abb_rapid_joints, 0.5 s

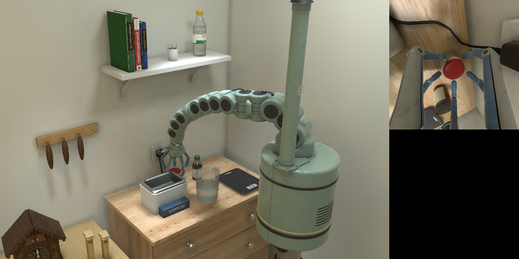R joints -25 32 8 7 -15 14 88, 703 88 56, 30 -14 -94, 33 -91 24, 71, tips 0 -42 191, 40 -13 191, 24 33 191, -25 34 191, -40 -13 192. Torso joints 369. Camera -853 1168 1072, 73 -57 -38, -61 -79 0
MoveAbsJ [-24.9,31.5,7.8,7.2,-14.8,13.9,88.0], vmax, fine, tool0;
g_MoveTo 71.4;
Set_thumb [0.0,-42.4,191.1];
Set_index [39.7,-12.9,191.2];
Set_middle [24.2,33.3,191.4];
Set_ring [-24.7,34.0,191.1];
Set_little [-40.1,-13.0,191.6];
Set_torso [369.3];

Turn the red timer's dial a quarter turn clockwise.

MoveAbsJ [-11.4,29.8,1.4,10.2,-7.5,10.6,63.1], vmax, fine, tool0;
g_MoveTo 72.3;
Set_thumb [0.0,-42.6,191.1];
Set_index [40.0,-13.0,191.2];
Set_middle [24.3,33.5,191.5];
Set_ring [-25.5,34.5,191.1];
Set_little [-40.4,-13.2,191.7];
